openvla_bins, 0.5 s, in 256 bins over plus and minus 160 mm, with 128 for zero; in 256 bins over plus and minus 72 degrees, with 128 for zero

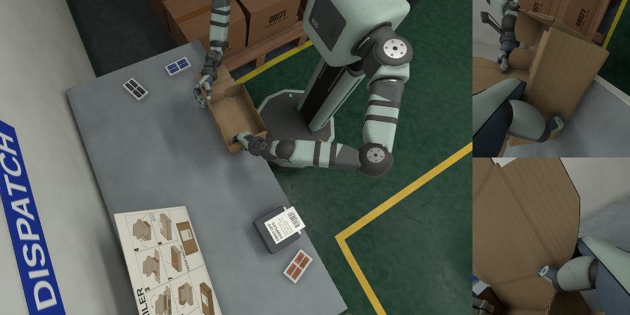R -107 -207 1013, 40 89 -20, -91 37 -20, 0, tips 19 41 102, 20 50 105, 5 48 105, -10 46 102. L 21 -38 1014, -31 41 86, 44 86 -26, 5, tips 13 -34 102, 17 -51 104, 3 -52 104, -10 -53 101. Base. Camera 977, 3 -31 -95

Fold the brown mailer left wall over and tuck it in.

128 128 128 128 128 128 0 128 128 128 128 128 128 128 128 128 128 128 128 128 128 126 128 128 128 0 130 116 119 128 136 124 129 134 125 128 131 127 128 128 128
